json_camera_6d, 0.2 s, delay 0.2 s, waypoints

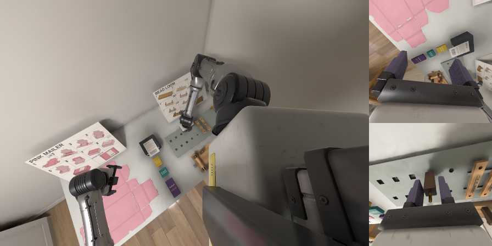R 15 43 955, 0 36 93, 82 -53 20, 35. L -337 269 590, 0 36 93, 7 -93 36, 94. Base. Head -86 69. Camera 976, 0 -36 -93
{"right": {"position": [0.015, 0.043, 0.955], "rotation": [-0.573, -0.764, 0.296, 0.820, -0.535, 0.204], "gripper": 0.035}, "left": {"position": [-0.337, 0.269, 0.590], "rotation": [-0.998, -0.064, 0.025, 0.069, -0.930, 0.362], "gripper": 0.094}, "base": [0.000, 0.000, 0.000], "head": [-1.502, 1.200]}

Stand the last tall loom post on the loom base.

{"right": {"position": [0.015, 0.044, 0.959], "rotation": [-0.572, -0.765, 0.296, 0.820, -0.535, 0.204], "gripper": 0.000}, "left": {"position": [-0.337, 0.269, 0.590], "rotation": [-0.998, -0.064, 0.025, 0.069, -0.930, 0.362], "gripper": 0.094}, "base": [0.000, 0.000, 0.001], "head": [-1.499, 1.200]}
